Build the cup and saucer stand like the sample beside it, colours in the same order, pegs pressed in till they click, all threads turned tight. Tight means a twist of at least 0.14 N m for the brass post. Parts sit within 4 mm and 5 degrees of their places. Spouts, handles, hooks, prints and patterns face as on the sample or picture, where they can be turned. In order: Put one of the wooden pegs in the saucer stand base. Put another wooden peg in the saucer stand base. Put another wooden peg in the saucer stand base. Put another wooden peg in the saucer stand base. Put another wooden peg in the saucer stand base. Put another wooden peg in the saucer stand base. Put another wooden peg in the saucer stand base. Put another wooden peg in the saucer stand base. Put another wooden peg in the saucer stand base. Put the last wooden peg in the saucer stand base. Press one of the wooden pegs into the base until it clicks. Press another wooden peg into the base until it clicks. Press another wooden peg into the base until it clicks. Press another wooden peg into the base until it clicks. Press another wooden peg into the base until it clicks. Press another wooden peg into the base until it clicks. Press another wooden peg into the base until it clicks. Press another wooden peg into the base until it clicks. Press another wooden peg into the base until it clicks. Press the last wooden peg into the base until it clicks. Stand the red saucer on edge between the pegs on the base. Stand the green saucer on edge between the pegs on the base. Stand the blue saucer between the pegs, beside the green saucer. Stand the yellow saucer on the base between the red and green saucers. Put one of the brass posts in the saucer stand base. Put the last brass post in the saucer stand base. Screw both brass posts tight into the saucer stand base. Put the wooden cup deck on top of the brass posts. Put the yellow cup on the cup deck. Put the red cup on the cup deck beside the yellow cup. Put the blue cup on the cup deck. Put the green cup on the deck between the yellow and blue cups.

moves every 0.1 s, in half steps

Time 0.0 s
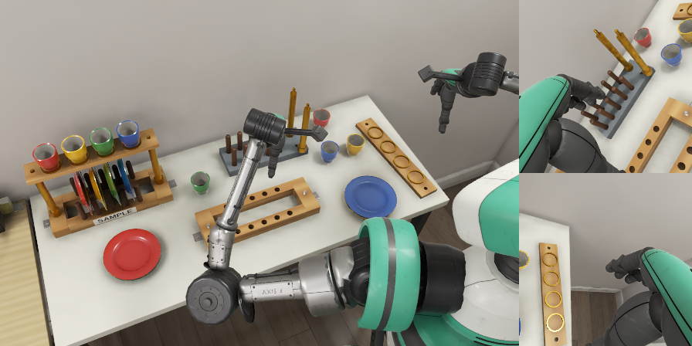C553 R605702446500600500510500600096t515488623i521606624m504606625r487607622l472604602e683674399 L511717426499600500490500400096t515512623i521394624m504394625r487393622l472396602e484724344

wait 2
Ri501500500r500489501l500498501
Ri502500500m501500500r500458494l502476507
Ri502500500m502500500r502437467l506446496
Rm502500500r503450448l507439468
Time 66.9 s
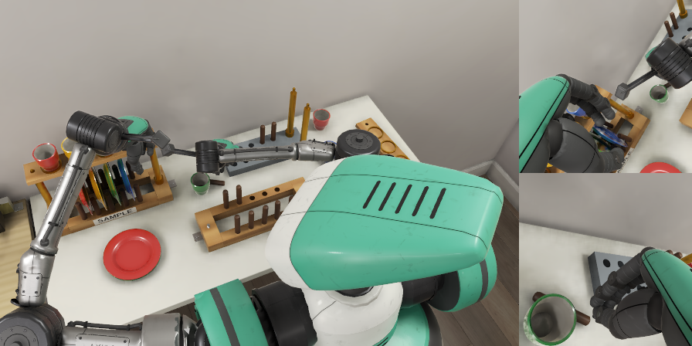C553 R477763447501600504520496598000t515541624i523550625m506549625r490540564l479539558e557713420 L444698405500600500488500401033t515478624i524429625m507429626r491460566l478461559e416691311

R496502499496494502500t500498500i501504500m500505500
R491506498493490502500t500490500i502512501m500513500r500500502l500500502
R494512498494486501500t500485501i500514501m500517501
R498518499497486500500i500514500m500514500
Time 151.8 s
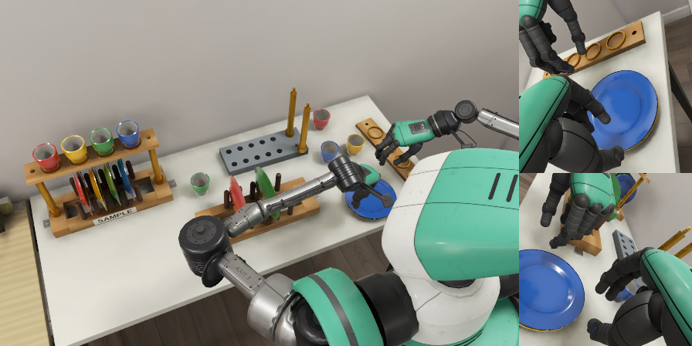C553 R590757451470595496405470487029t515525624i523569626m506569626r490540566l479539559e689708405 L569762425501600502437503422017t515476625i515431625m507456574r490460566l479461559e478719365

R488528493501462496500 L506538495510490490500
R489530494501462496500 L502514497
R491534495501464496500
R494532498502468497500
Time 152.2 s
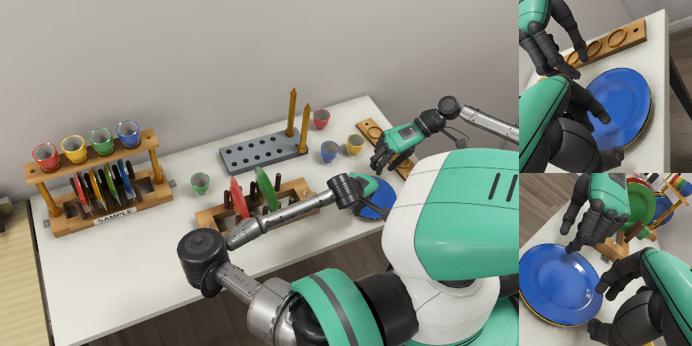C553 R588762450474596490411473465029t515525624i523569626m506569626r490540566l479539559e681714412 L570767424506600507441509420017t515476625i515431625m507456574r490460566l479461559e477723362

R497520498501482498500
hold
R501500498
hold
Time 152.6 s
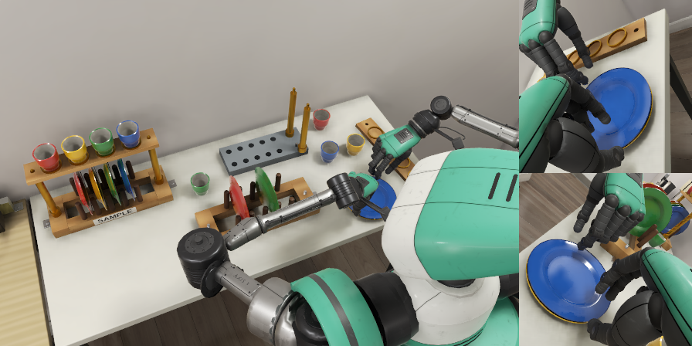C553 R588766449477596488415474454029t515525624i523569626m506569626r490540566l479539559e679716414 L570767424505600507441509420017t515476625i515431625m507456574r490460566l479461559e477723362

R500502500 L500502500
R498516499 L499518502
R495528496e495502504 L498532503
R494526495 L499530504
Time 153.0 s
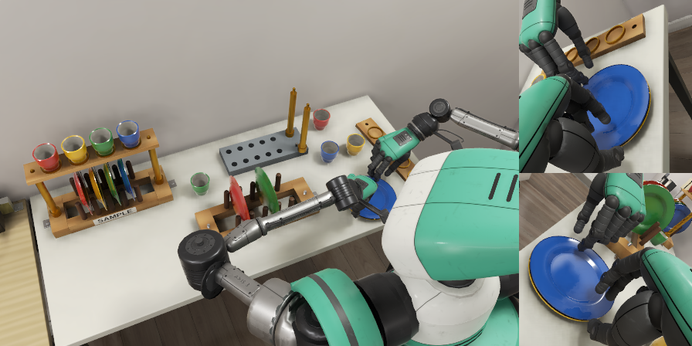C553 R587769449477596488415474455029t515525624i523569626m506569626r490540566l479539559e678717414 L570770425505600507441509420017t515476625i515431625m507456574r490460566l479461559e478725362

R494516495 L502520507
R493508490 L507508510
R491502485 L510502513503500500500
R493498490 L507496508513500493500
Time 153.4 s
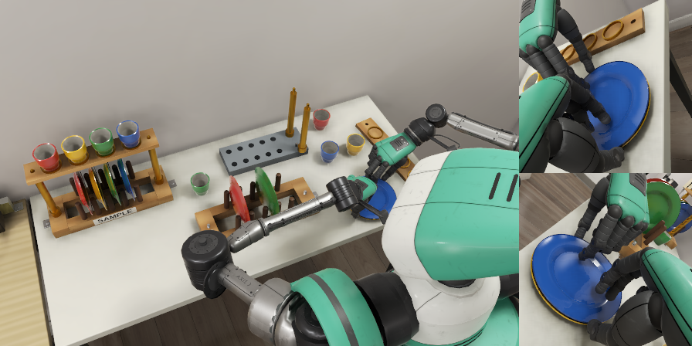C553 R586771448477596488415474455030t515524624i523569626m506569626r490540566l479539559e678717414 L571773426505600507440509420018t515476625i515431625m507456574r490460566l479461559e479726362

L500492500525500481500
L496490495531500476500t500495499
Rt502504500 L495490494531500476500t500493499
L496490495531500476500t500492499
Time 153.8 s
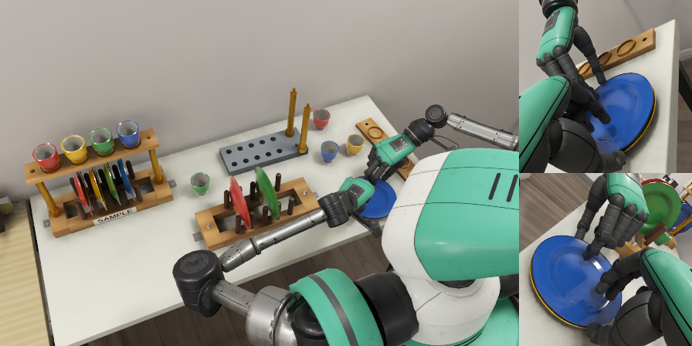C553 R585771447477597488415474455033t514521625i523569626m506569626r490540566l479539559e678717414 L571771427519595526443532424022t515480625i515431625m507456574r490460566l479461559e475732352

Rt503506500 L496490495532500474500t500492499
Rt503507499 L496492495532500474500t501491499
Rt503507499 L495492494530500478500t501491498
R500494500t503507499 L498492496519500485500
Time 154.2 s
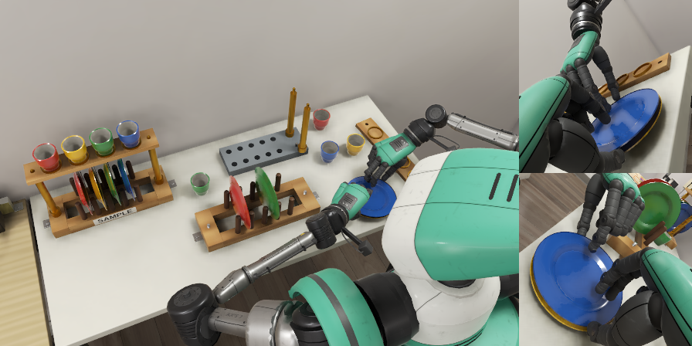C553 R585771447477597488415474455032t514522625i523569626m506569626r490540566l479539559e678717414 L571769426532584543449554433020t515479625i515431625m507456574r490460566l479461559e474742338

R504492505 L502490501t501491498
R512496514t503506499 L502486504t500493499
R517506521t500501500 L502484501
R512514514t499498500 L502486501t500499500
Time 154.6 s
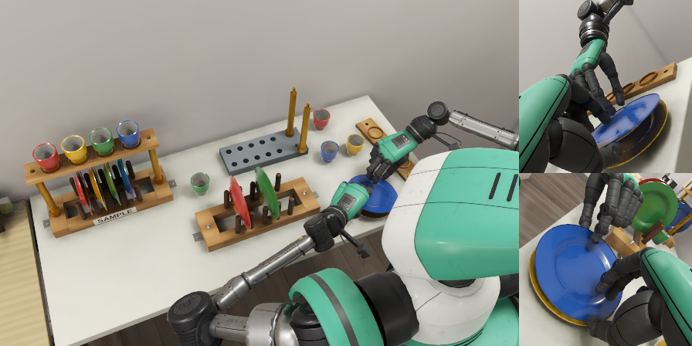C553 R587771450477596488415474455026t517528624i523569626m506569626r490540566l479539559e678717414 L571766426536580548452560436012t515470623i515431625m507456574r490460566l479461559e474743337

R502516504t498496501 Lt500501500
R496510495 L502496504
R491504488t499498500 L505500506t500502501e501496511
R490500487m500501500 L507502508t500502501
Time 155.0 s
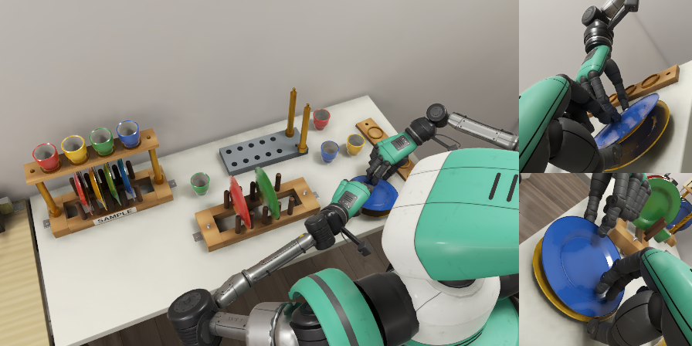C553 R587773449476596488415474455029t515524625i523569626m506569625r490540566l479539559e678718414 L571765427536580548452560436014t515472624i515431625m507456574r490460566l479461559e474742338

R491500488 L507502508
L505500506
Rt501503500 Lt500499500
R498500499m500501500
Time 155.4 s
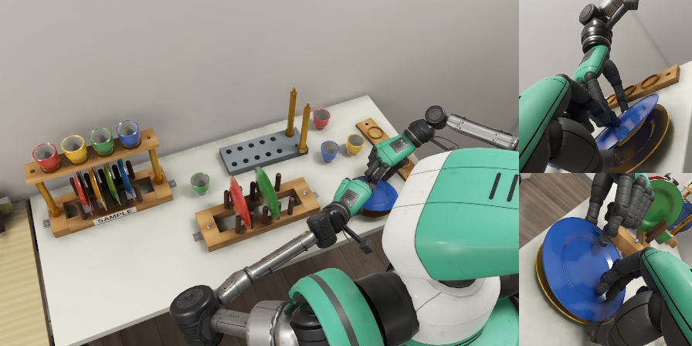C553 R586773448477596488415474455032t514522624i523569626m506569625r490540566l479539559e678718414 L572766429536580548452560436017t515476625i515431625m507456574r490460566l479461559e475742340

Rt502504500 Lt500499500
Lt500499499
Rt502504499
L498500499
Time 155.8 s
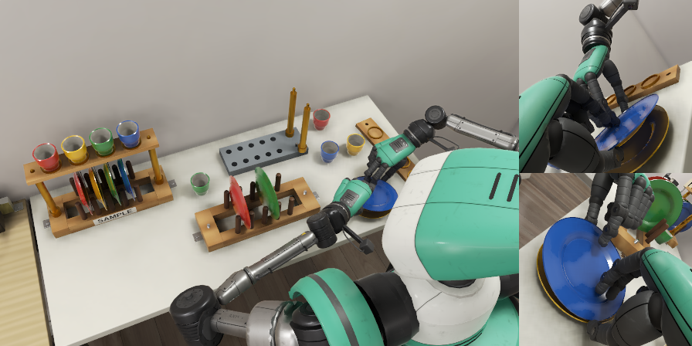C553 R586773448477596488415474455031t515524625i523569626m506570625r490540566l479539559e678718414 L572766429536580548452560436018t515476624i515431625m507456574r490460566l479461559e475742340

hold
L498498499
Lt500498500
hold
hold
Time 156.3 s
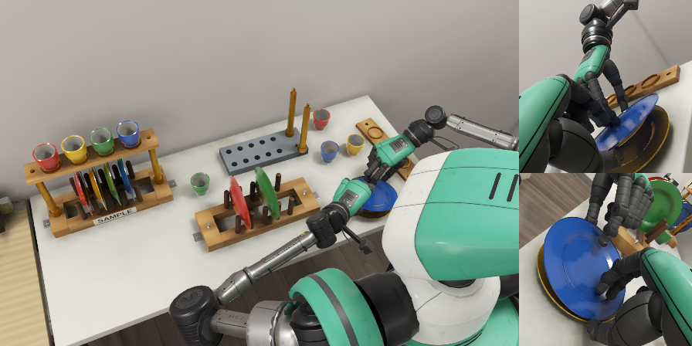C553 R586773448477596488415474455030t515524624i523569626m506570625r490540566l479539559e678718414 L572766428536580548452560436018t515476624i515431625m507456574r490460566l479461559e474742340

R503498500494498511500 L500496500t501500500i500505500
R506494502487498523500m500499501 L500492500t500501500
R508494503482500529500m500499500 L502488501i500505500
R506494505484502531500t500502500 L502486501i500505500
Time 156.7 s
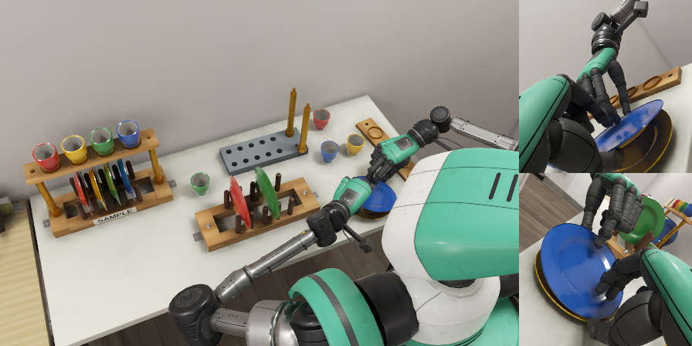C553 R586772448462590479421456457028t516526624i523569626m506569625r490540566l479539559e678720413 L572764429536580548452560436017t515478624i515436626m507456574r490460566l479461559e474742340

R506496505486500527500t500500501 L502482501t500499500i500505500
R508498503488500526500 L500480500i500506500
R505500504491500518500t499498500 L502482501i501506500
R503500502 L503486502i501506500
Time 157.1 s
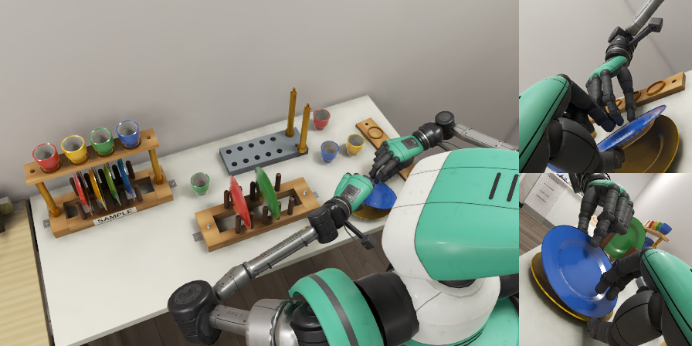C553 R587771448448581473429441462029t515525625i523569626m506569625r490540566l479539559e677724412 L572761429536580548452560436013t515478625i516443626m507456574r490460566l479461559e474740341

R502498501499500502500 L503488502i501506500
L502490501t500497500
L502490501499500502500t501493499i501504498m500500499r500500499
L502492501498500503500t501488498i501507496m500500497r500500497l500500497
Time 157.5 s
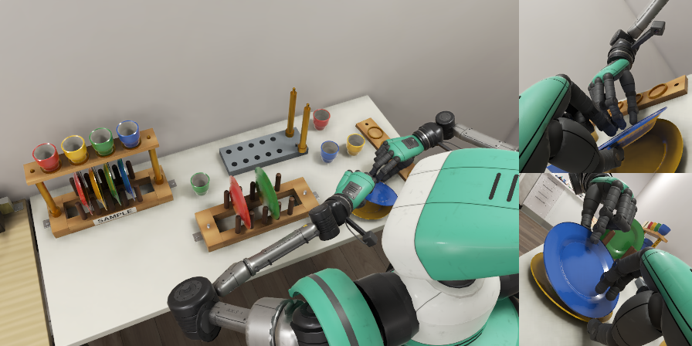C553 R587771448448581472429441462030t515524624i523569626m506569625r490540566l479539559e677724412 L573759429536580548452560436007t515475624i517450625m507456574r490460566l479461559e474739343

L502496501t500488497i501508496l501500497
Lt500491498m500500497r500500497
Lt500493498i501505498m500500497r500500497l501499498
Li501506498m500500497r500500497l500500498
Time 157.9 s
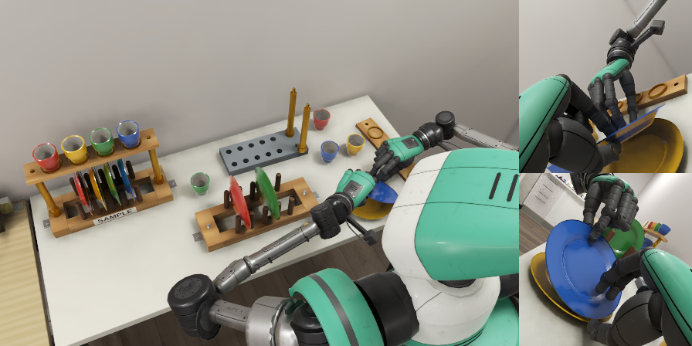C553 R587771448448581472429441462030t515524624i523569626m506569625r490540566l479539559e677724412 L573758430535581547451559435000t515469623i518453623m507456569r490460562l479460556e474738344

Lt501492498m500500497r500500497l500500498
Lm500500497r500500497l500500498
R504496505501500498500 L502494501496500502500t501493499i501505499m500500497l500499498
R509490512503500492500 L502488501494500505500t501494499i501504499m500500497r500499497l500499498
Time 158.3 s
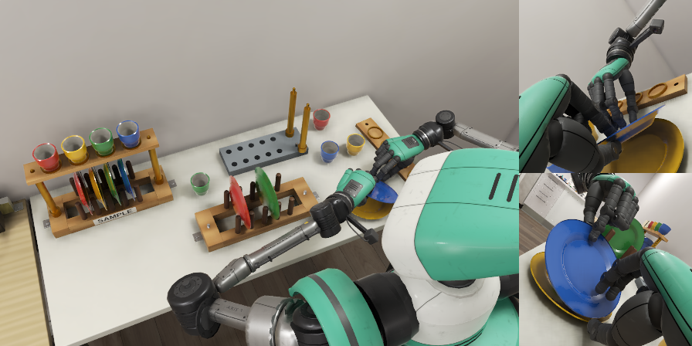C553 R587771449448581473428442462030t515524624i523569626m506569625r490540566l479539559e677724412 L573758430535581547451558435000t516469623i518454624m507456566r490460559l479460553e473738345

R512482517507500485500e502476507 L504478505487500510500t500495499i500503499m500500497l500499498
R513476520511500479500 L507470508479500517500t500495499m500499498
R511472521514500475500 L507460510473500522500t500494499r499498499l500499499
R513472520514500473500 L509452512470500522500i501504499l500499500
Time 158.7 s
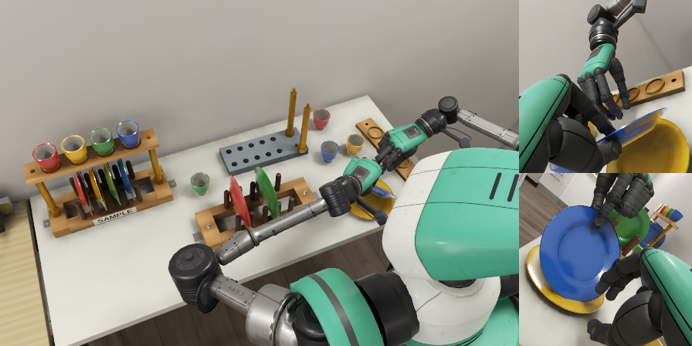C553 R591766454462590480420457457030t515524624i523569626m506569625r490540566l479539559e678719414 L574751431524591533445541427000t515469624i517453624m507455563r490458557l478459551e474727355

R518460519513500477500 L510442513469500524500m500500501r499499500
R531440516 L512436514469500524500i501505498r500500501l500500501e533412571
R547430518 L513432513469500524500t501495499i501506498
R561436522 L511432511469500524500
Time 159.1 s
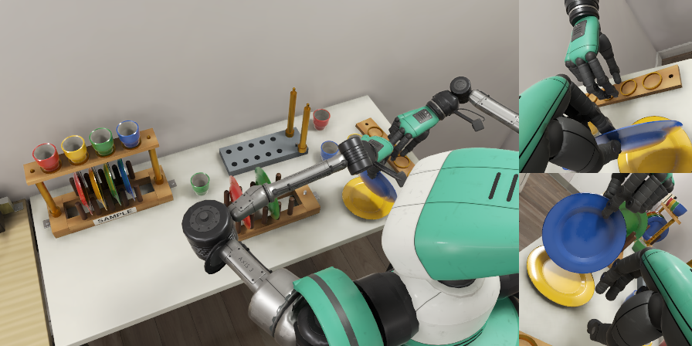C553 R598754458470594484417466456030t515524624i523569626m506569625r490540566l479539559e680713413 L576739433508599511441514420000t515468624i518453624m507455564r490458557l478458552e481710370

R569446525 L511434511469500524500t502494499i501506498m500501501
R569454525 L509442512470500522500
R561462522 L492438507475506519500l501501501
R552468517 L462430501483514512500
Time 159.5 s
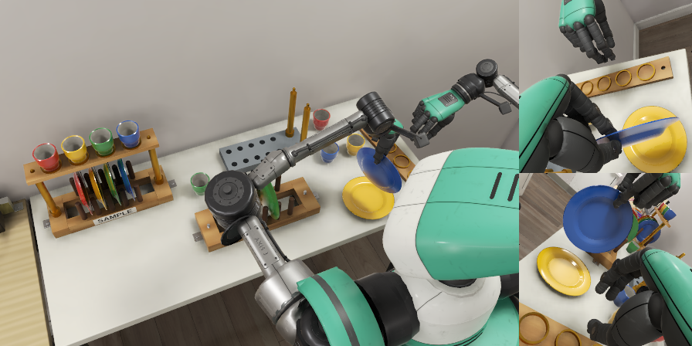C553 R612745463469594484417465456030t515524624i523569626m506569625r490540566l479539559e683710412 L575726435493599492439489422000t515469624i518454624m507456565r490458558l478459553e491697379

R534478511 L430426496488518509500
L409434493491520508500e467474474
R500496500 L399444493492520507500e464480472
Re499494502 L398450492492520507500e462484471
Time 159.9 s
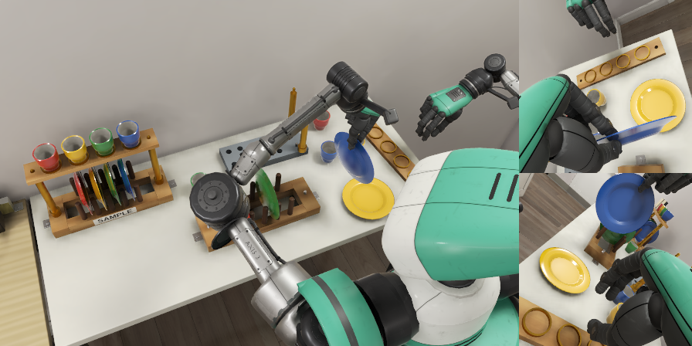C553 R615743464469594484417465456030t515524624i523569626m506569625r490540566l479539559e683709411 L558714433487598487430482431000t515469625i518454624m507456565r490458558l479459553e486692374

R500500500 L396454493493520510500e468486470
L396454493493522510500e476486476
L398460492493520510500e479486479
L402464493493520510500e480488477
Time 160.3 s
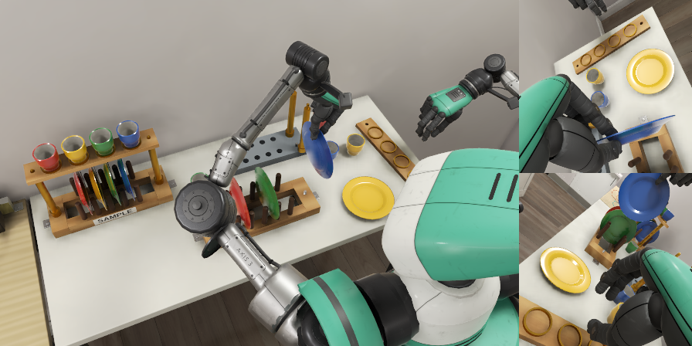C553 R615743464469594484417466456030t515524624i523569626m506569625r490540566l479539559e683709412 L534704431478596485421473445000t515469625i518454624m507456565r490458558l479459553e480689369

L412472493494518508500e485486481
L428486495495514506500
L451502495498510506500
L472518496499506504500
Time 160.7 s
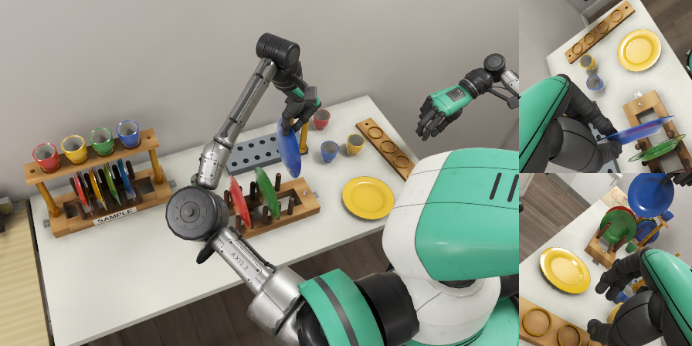C553 R615743464469594484417466455030t515524624i523569626m506569625r490540566l479539559e683708411 L521702430473595485418469453000t515469625i518454624m507456565r490458558l479459553e477688365

L488520499498504503500
hold
hold
hold
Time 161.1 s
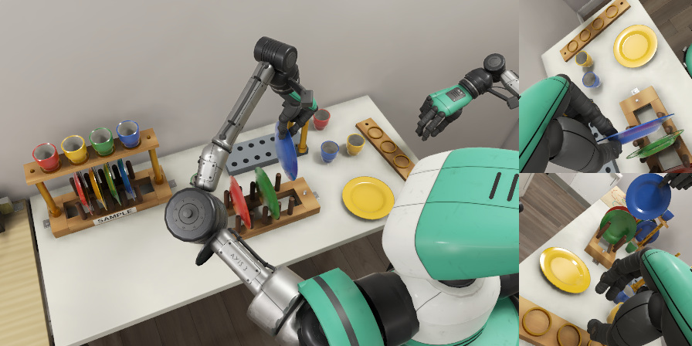C553 R615743464469594484417466456030t515524624i523569626m506569625r490540566l479539559e683708411 L519705430471594484417467455000t515469625i518454624m507456565r490458558l479459553e476689365

Lt502493498i500505498
hold
L499502502500498500500
L498514503499490504500
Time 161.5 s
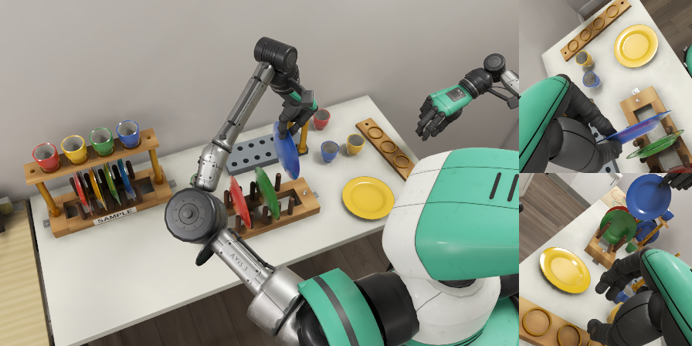C553 R615743464469594484417466456030t515524624i523569626m506569625r490540566l479539559e683708411 L519705430471594484418467453000t516469624i517454624m507456565r490458558l479459553e476689365

L495530506498484506500
L496548505498486506500
L498562503
L499572502
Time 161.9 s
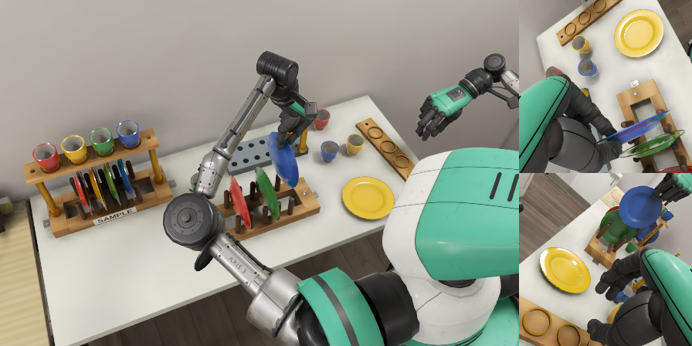C553 R615743464469594484417466456030t515524624i523569626m506569625r490540566l479539559e683708411 L518714431470593480423464448000t516469624i517454624m507456565r490458558l479459553e475693364

L498576499e484532485
L500578497
L501576498
L500566500
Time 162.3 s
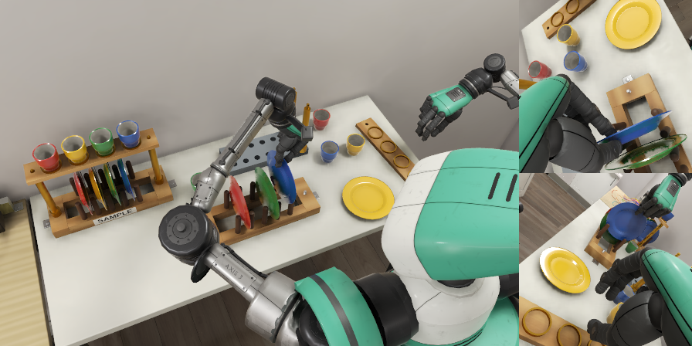C553 R615743464469594484417466456030t515524624i523569626m506569625r490540566l479539559e683709412 L518733431469593480423464448000t516469624i517454624m507456565r490458558l479459553e472700362

L501554498
L498540499
L497530498
L498522499
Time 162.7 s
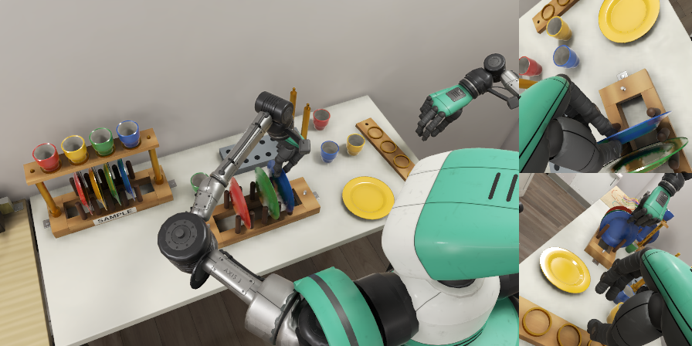C553 R615743464469594484417466456030t515524624i523569626m506569625r490540566l479539559e683709411 L518741431469593480423464448000t516469624i517454624m507456565r490458558l479459553e471705360

L500516497
L500508500
hold
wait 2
Lt501496499i500501499
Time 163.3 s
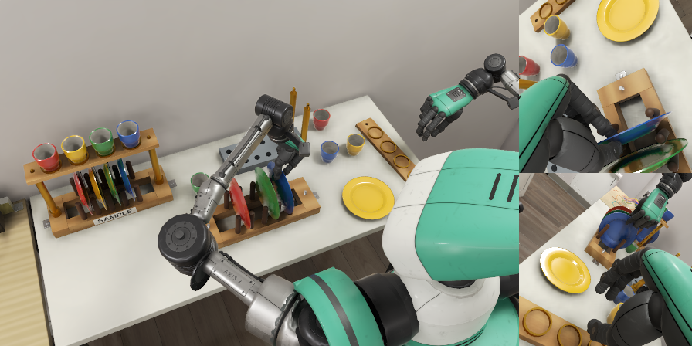C553 R615743464469594484417466456030t515524624i523569626m506569625r490540566l479539559e683709412 L518742431469593480423464448000t516470624i518455623m507456565r490458558l479459553e471706360

L500504500500498500500t500499500i500499500
Lt500501500
L497502500500500500500t500501500i499497501
Li499495502
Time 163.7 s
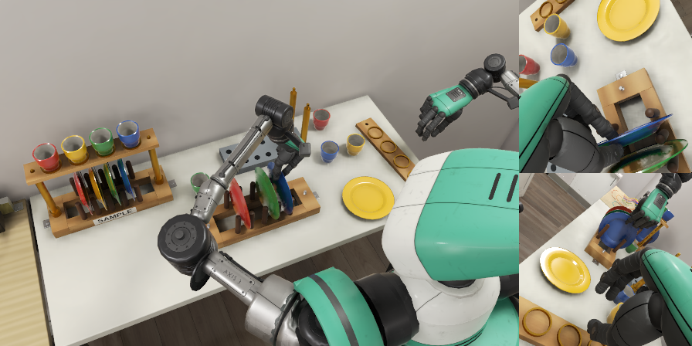C553 R615743464469594484417466456030t515524624i523569626m506569625r490540566l479539559e683709412 L518743431469593480423464447002t516473625i518457623m507456565r490458558l479459553e471706360

Lt500501499i499494502
L500496500t500506499i498482502m500500503r500501502l500500502
L501490498t500505500i498483502m500500506r500502503l500501504
L504480501t499502500i498487500m500500506r500503504
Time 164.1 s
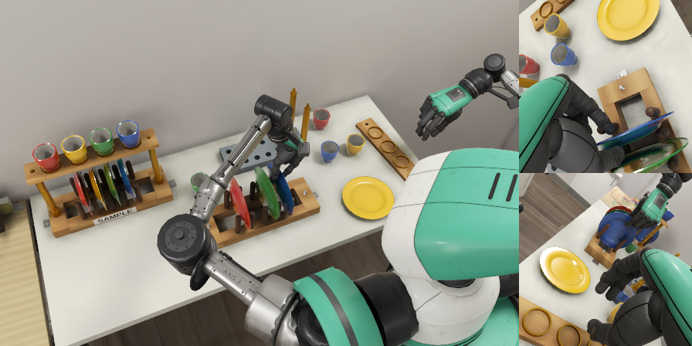C553 R615743464469594484417466456030t515524624i523569626m506569625r490540566l479539559e683709412 L517742431469593480423464447013t516477624i516442626m507456568r490459560l478460555e471706360

L508470503t499497500m500500505r500502503l500500503
L510456503t500495500r500500502l500500502e507476510
L512452504t500495500m499500502r500500502e509472512
L509466502t500495500r500500502l500500501
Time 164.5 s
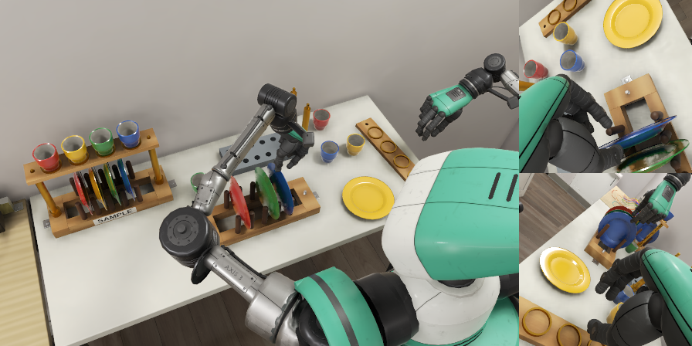C553 R615743464469594484417466456030t515524624i523569626m506569625r490540566l479539559e683709411 L519734431470593480423464447011t515473624i515437625m507456573r490461563l478460558e472701362

Lr500500502l501500501
Lm500500501
Lr500499501
R495502496 L503502500501500498500t500503500i500496500r500499501l500501501
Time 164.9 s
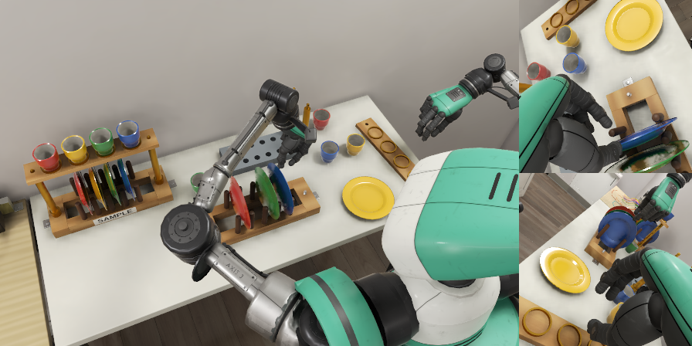C553 R615743464469594484417466456030t515524624i523569626m506569625r490540566l479539559e683709412 L520732431470593480423464447008t515470624i515437625m506456574r490461565l479460559e473701362

R474514488500500497500 L529516495507494490500t500506500i500494500
R451528478501500496500 L559534490511488483500
R434538467504500495500 L578546484514484478500t500503500
R427542464504500495500 L586550483518484476500
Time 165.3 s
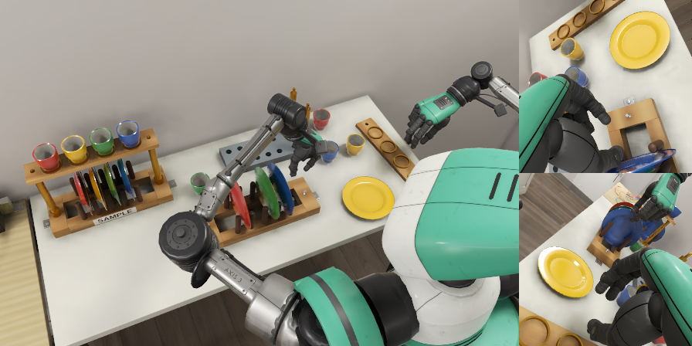C553 R607749460472595485417468455030t515524624i523569626m506569625r490540566l479539559e683710412 L531739430480597485424475440017t515475624i515432625m506456575r490460566l479461560e471706360

R425546463504500495500 L590552481521482476500
R426546465502500497500 L590554481521482476500
R432550468502500497500e483514512 L589556483521482476500
R442552473502500497500e483512512 L586556483523482477500
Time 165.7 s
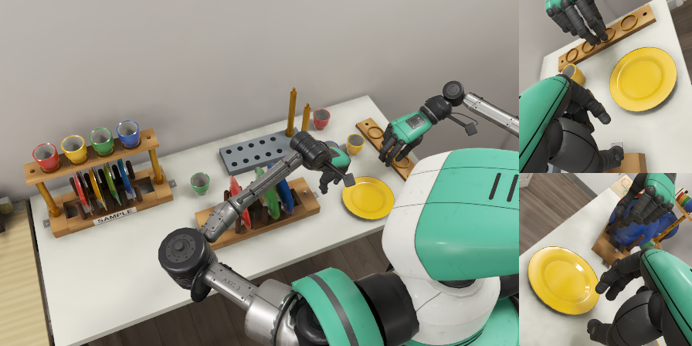C553 R591759453475596486416472454030t515524624i523569626m506569625r490540566l479539559e679714414 L550750427498600499430498429017t515476624i515431625m506456575r490460566l479461560e471716357

R462552481502500497500 L581560484524484478500
R479546489 L572562485523484480500
R492528494 L553560487518486483500
R498510499 L532552492513490490500
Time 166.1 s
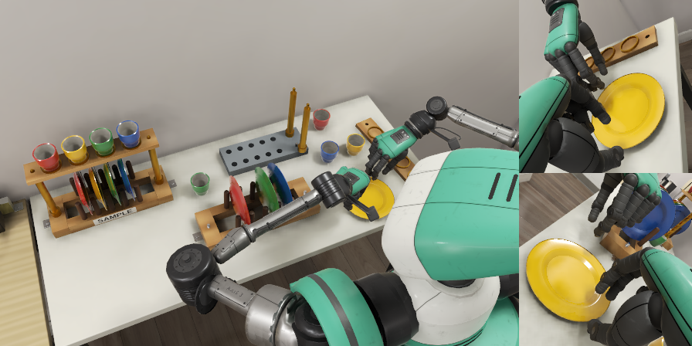C553 R586768450477596487415473454030t515524624i523569626m506569625r490540566l479539559e677717415 L565763425511598514440518422017t515476624i515431625m506456575r490460566l479461560e473728354

L515532497508496493500e504522488
hold
R500498500501500498500 L499502502
hold
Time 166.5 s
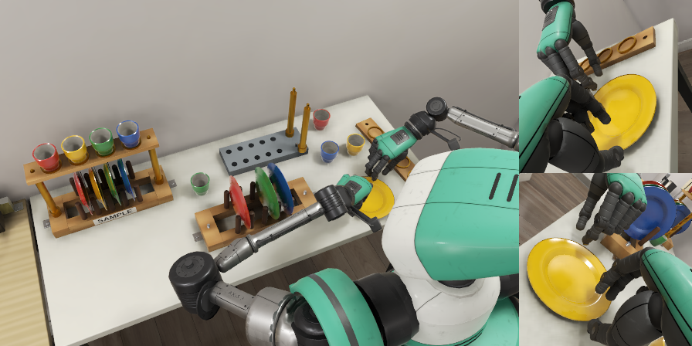C553 R586768450477597488415474454030t515524624i523569626m506569625r490540566l479539559e677716415 L567767425514597518441523422017t515476624i515431625m506456575r490460566l479461560e474731353

hold
R500512497 L500516500
R501524496 L502532501
R498526493 L505532504
